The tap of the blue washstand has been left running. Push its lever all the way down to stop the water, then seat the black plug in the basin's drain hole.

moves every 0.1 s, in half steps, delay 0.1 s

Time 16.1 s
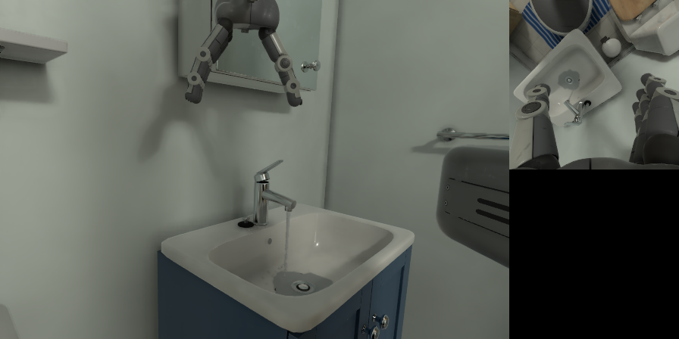C509 R492488391500600500400500492152t500408676i530590678m500590678r470590678e562388328

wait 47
R507504517504498503500t500503500i500497500m500497500r500497500
R515508535507498505500t500511500i500489500m500489500r500489500
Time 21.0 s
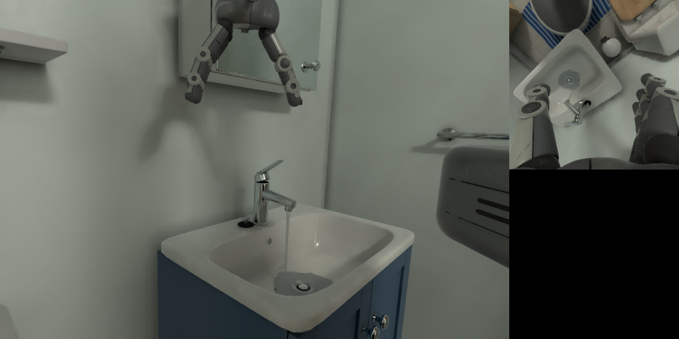C509 R492488391500600500400500491152t500408676i530590678m500590678r470590678e562388328

R522512552513496507500t500511500i500488500m500488500r500488500
R527514565517494509500t500510499i500489499m500489499r500489499
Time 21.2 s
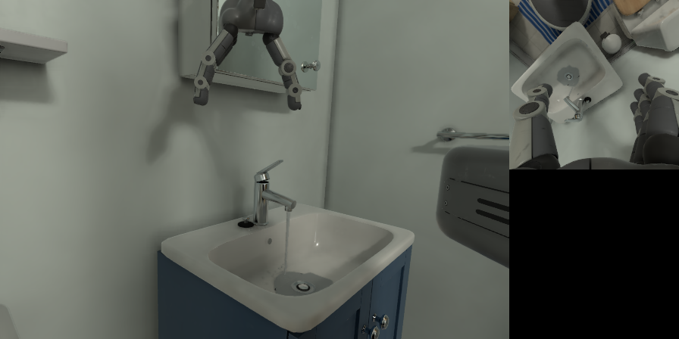C509 R494490396498600504401498490145t500414677i530583679m500583679r470583679e563388328

R531516576519494510500t500508499i500490499m500490499r500490499
R535518583520494512500t500507500i500489500m500489500r500489500
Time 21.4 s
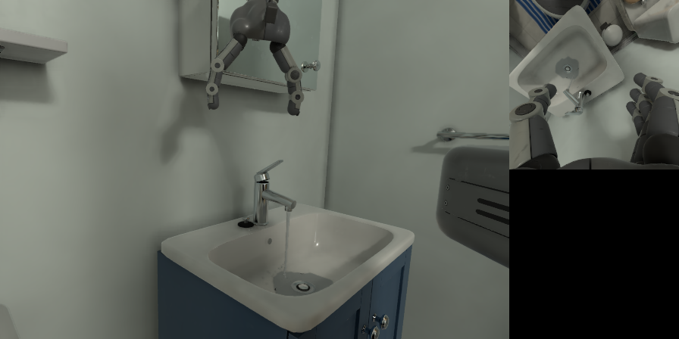C509 R497491404494599510401495487133t500420676i530576678m500576678r470576678e564388329

R535522583520492512500t500506500i500488500m500488500r500488500
R534520584522492511500t500507500i500488500m500488500r500488500
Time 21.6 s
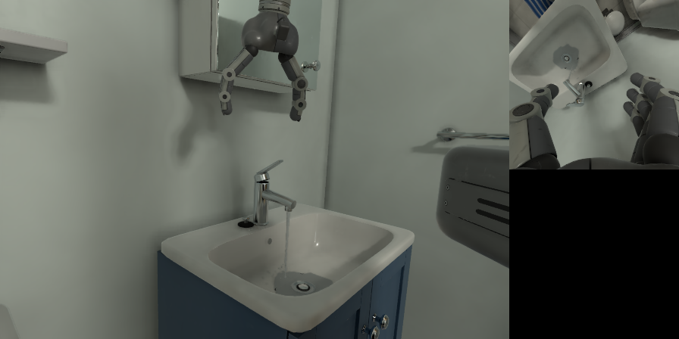C509 R501494414489598518402492484122t500424676i530569678m500569678r470569678e565388330

R535520586524494510500t500508499i500488500m500488500r500488500
R536522585525494511500t500508499i500488500m500488500r500488500
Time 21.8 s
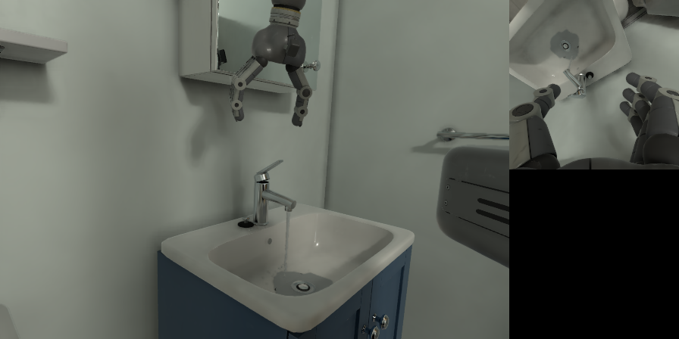C509 R505496424485596525402490481111t500428676i530562678m500562678r470562678e567388332

R536522585525494511500t500509499i500488500m500488500r500488500
R536520585524494510500t500509500i500488500m500488500r500488500
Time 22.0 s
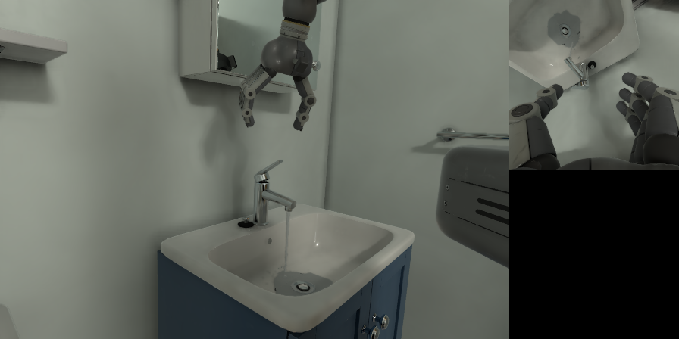C509 R509498433481592533403488477099t500432676i530555678m500555678r470555678e568389335

R535520586524492510500t500510500i500488500m500488500r500488500
R534524584524492510500t500511500i500488500m500488500r500488500
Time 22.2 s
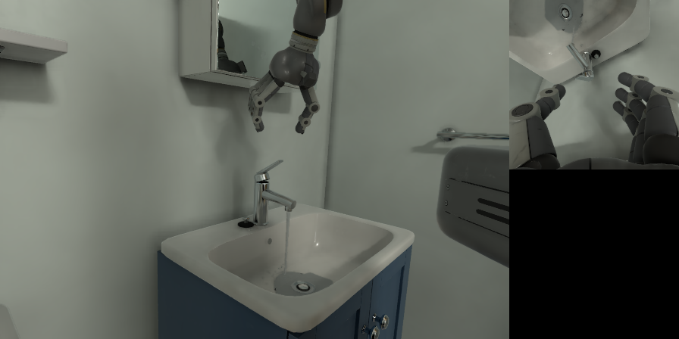C509 R513500443477589540404487474088t500437676i530548678m500548678r470548678e569390338

R532526581521494509500t500511500i500488500m500488500r500488500
R526530575520496507500t500511500i500488500m500488500r500488500
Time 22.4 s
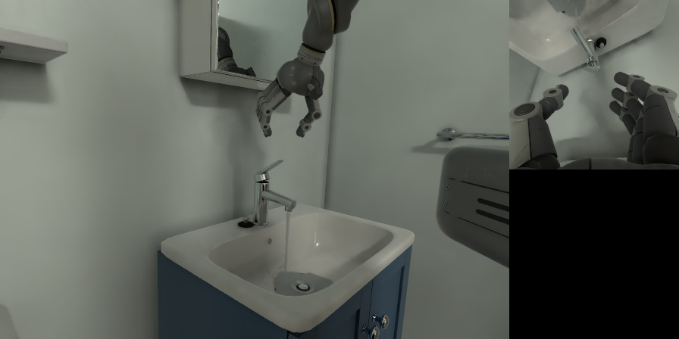C509 R516503453473584547406486470075t500443676i530541678m500541678r470541678e571392343

R517540559516498507500t500512500i500489500m500489500r500489500
R507548537510498506500t500512500i500495500m500495500r500495500
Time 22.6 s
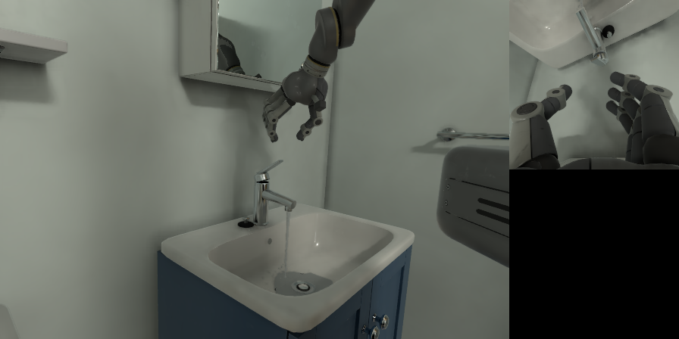C509 R519507461470580552406486468062t500449676i530534678m500534678r470534678e574395349

R500546521t500512500i500496500m500496500r500496500
R495542507t500512500
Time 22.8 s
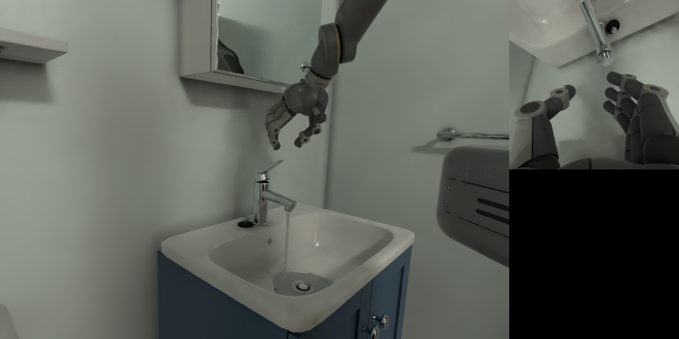C509 R520512464469578554407485467051t500456676i530530678m500530678r470530678e576398355

R496536500t500512500
R503532496t500503500i500497500m500497500r500497500
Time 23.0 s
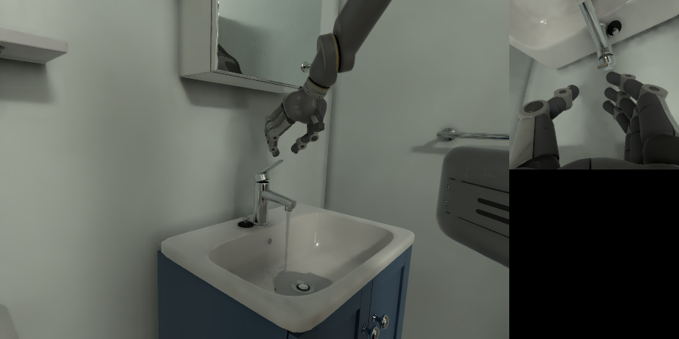C509 R519516465468578554407485467044t500462676i530529678m500529678r470529678e575400358

R506528494t500510497i500493498m500493498r500493498
R506526494t500502500i500499500m500499500r500499500
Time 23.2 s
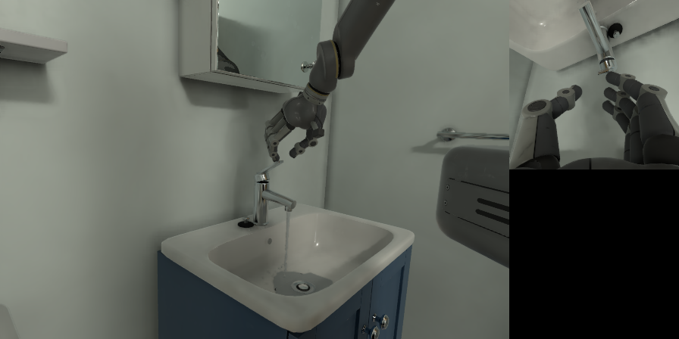C509 R519520465468578554407485467039t500466676i530528678m500528678r470528678e575401360

R504526495t500510498i500495499m500496499r500496499
R505526497t500515496i500493498m500495498r500495498
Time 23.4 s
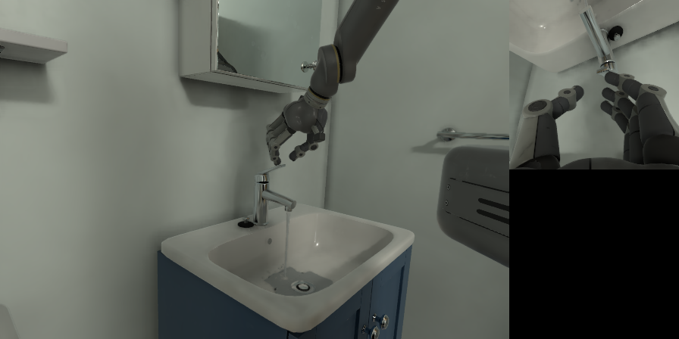C509 R520522464468578554407485467033t500469675i530526677m500525677r470525677e576402361

R505522497t500500501i500502501m500503501r500503501
R505518497502500499500i500504501
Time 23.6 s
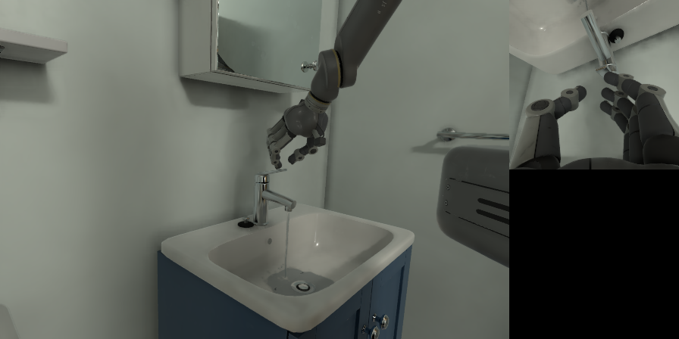C509 R520524464468578554407485467022t500477673i530524677m500522676r470522676e576403362

R503516498i500505502
R501514497i500505502
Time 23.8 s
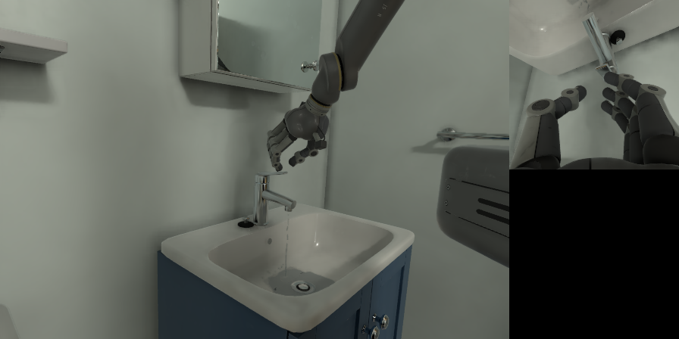C509 R521525463468577555407485467031t500473675i530526677m500527678r470527678e576403363

hold
Ri500505502
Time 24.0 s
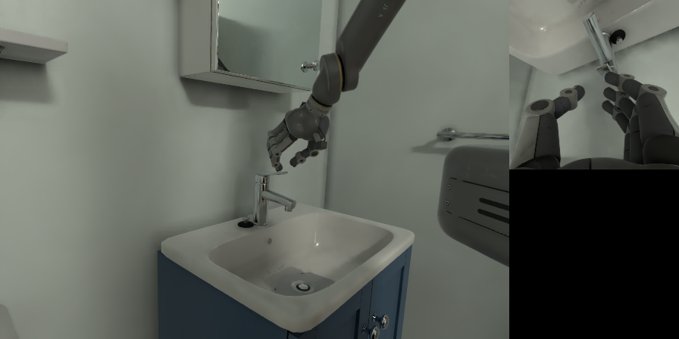C509 R521526464468577555407485467034t500471676i530526677m500528678r470528678e576403363

hold
Ri500505503
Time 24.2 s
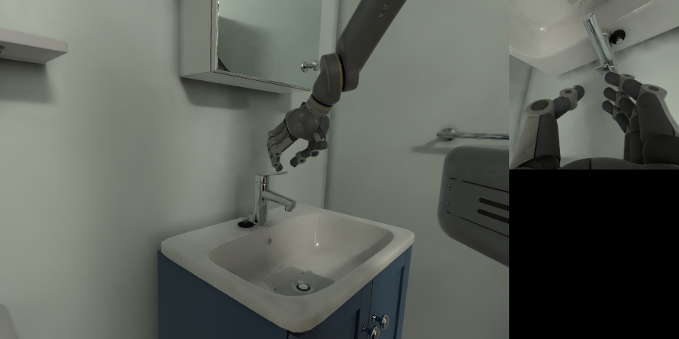C509 R521526464468577555407485467034t500470676i530527677m500528678r470528678e577403363

R498512497i500505503
R496500500i500506503
